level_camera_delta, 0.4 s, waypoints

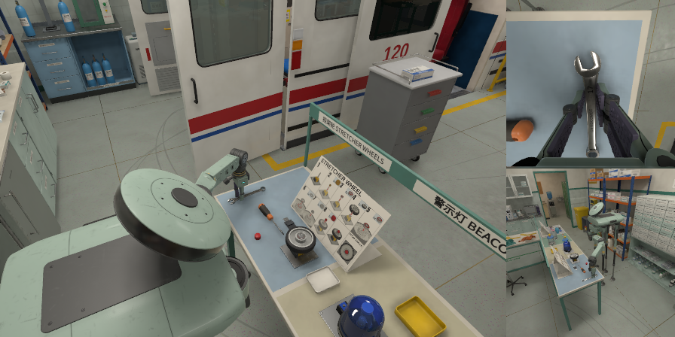R -79 1084 1148, 0 100 0, -44 0 90, 20. Base. Camera 1102, -1 62 78, 100 1 0

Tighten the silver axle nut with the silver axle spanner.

R502482499500501500481 B500500500
